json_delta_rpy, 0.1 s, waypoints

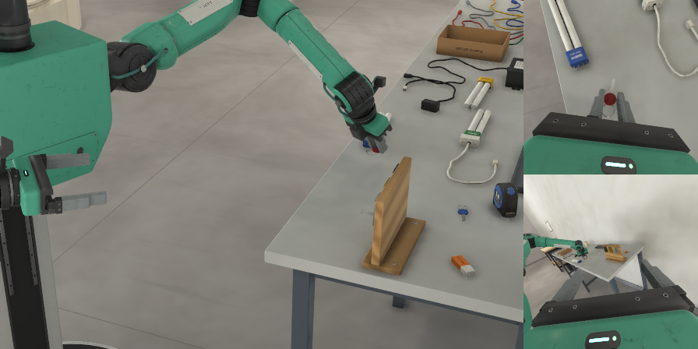R 459 -98 1153, 35 93 -7, 93 -35 -13, 110. L 389 772 911, -3 54 -84, 100 -4 -6, 23. Base. Camera 1593 -782 1825, -64 62 -46, 69 72 1

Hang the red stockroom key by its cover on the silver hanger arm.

{"right": {"position": {"x": 0.9, "y": 0.4, "z": -0.5}}, "left": {"position": {"x": 10.3, "y": -17.5, "z": 31.6}, "rotation": {"roll": -0.5, "pitch": 8.7, "yaw": -19.7}, "grip": 0.16}, "base": {"forward": -0.5, "left": -0.1, "turn_left": 0.0}}
